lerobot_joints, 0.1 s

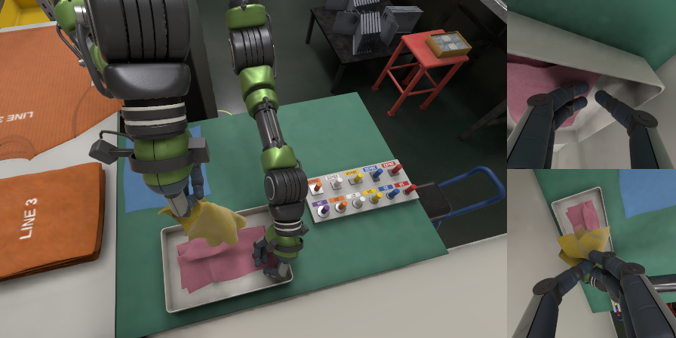R joints -27 52 79 -24 -95 -153, 701 36 348, 5 0 -100, -98 18 -4, 0, tips 0 -6 146, 12 5 148, -12 3 147. L joints -1 35 49 13 -30 -162, 792 143 28, 26 -41 -88, 95 29 15, 8, tips 0 13 145, 12 -11 146, -12 -12 146. Torso joints 630. Base. Camera 861 95 707, -45 11 -89, 24 97 0
{"right_j1.pos": -26.7, "right_j2.pos": 52.0, "right_j3.pos": 79.5, "right_j4.pos": -24.0, "right_j5.pos": -94.5, "right_j6.pos": -152.5, "right_grip.pos": 0, "right_thumb_x.pos": 0.0, "right_thumb_y.pos": -6.4, "right_thumb_z.pos": 145.6, "right_index_x.pos": 11.5, "right_index_y.pos": 5.0, "right_index_z.pos": 148.2, "right_middle_x.pos": -11.5, "right_middle_y.pos": 2.9, "right_middle_z.pos": 147.4, "left_j1.pos": -0.7, "left_j2.pos": 35.3, "left_j3.pos": 48.8, "left_j4.pos": 13.5, "left_j5.pos": -30.1, "left_j6.pos": -162.4, "left_grip.pos": 6, "left_thumb_x.pos": 0.0, "left_thumb_y.pos": 13.2, "left_thumb_z.pos": 145.3, "left_index_x.pos": 11.5, "left_index_y.pos": -11.5, "left_index_z.pos": 145.9, "left_middle_x.pos": -11.5, "left_middle_y.pos": -12.2, "left_middle_z.pos": 146.4, "t1.pos": 630.5, "forward.pos": 0.0, "left.pos": 0.0, "turn_left.pos": 0.0}

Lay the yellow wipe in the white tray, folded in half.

{"right_j1.pos": -26.7, "right_j2.pos": 52.0, "right_j3.pos": 79.5, "right_j4.pos": -24.0, "right_j5.pos": -94.6, "right_j6.pos": -152.6, "right_grip.pos": 0, "right_thumb_x.pos": 0.0, "right_thumb_y.pos": 9.7, "right_thumb_z.pos": 137.2, "right_index_x.pos": 11.5, "right_index_y.pos": -9.8, "right_index_z.pos": 140.4, "right_middle_x.pos": -11.5, "right_middle_y.pos": -11.0, "right_middle_z.pos": 140.3, "left_j1.pos": -0.8, "left_j2.pos": 35.0, "left_j3.pos": 50.3, "left_j4.pos": 13.0, "left_j5.pos": -31.2, "left_j6.pos": -161.9, "left_grip.pos": 7, "left_thumb_x.pos": 0.0, "left_thumb_y.pos": 13.5, "left_thumb_z.pos": 145.4, "left_index_x.pos": 11.5, "left_index_y.pos": -11.3, "left_index_z.pos": 145.9, "left_middle_x.pos": -11.5, "left_middle_y.pos": -12.5, "left_middle_z.pos": 146.0, "t1.pos": 630.5, "forward.pos": 0.0, "left.pos": 0.1, "turn_left.pos": 0.0}
